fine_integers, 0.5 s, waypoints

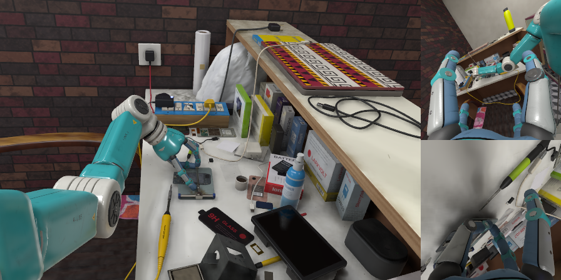R 586 -539 25, 2 -72 -70, -20 -68 70, 0, tips 0 -5 121, 76 0 122, 0 5 122, -80 0 119. L 336 64 326, 8 -99 -7, -95 -10 31, 126, tips 0 73 123, 73 0 123, 0 -73 123, -73 0 123. Camera -131 -443 528, 85 -16 -51, -14 -99 7
58597,-53877,2509,23329,-2231,1166,0,0,-508,12085,7593,0,12209,0,509,12163,-8024,0,11916,33597,6352,32641,14471,-9651,10113,12610,0,7273,12311,7281,0,12308,0,-7281,12307,-7281,0,12308

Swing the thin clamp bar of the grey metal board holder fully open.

58848,-54044,2464,23177,-2347,1552,0,0,1700,10239,7557,0,12225,0,-2751,8848,-7533,0,12191,33912,6081,32534,14475,-9722,10147,12610,0,7274,12311,7281,0,12307,0,-7281,12307,-7282,0,12307
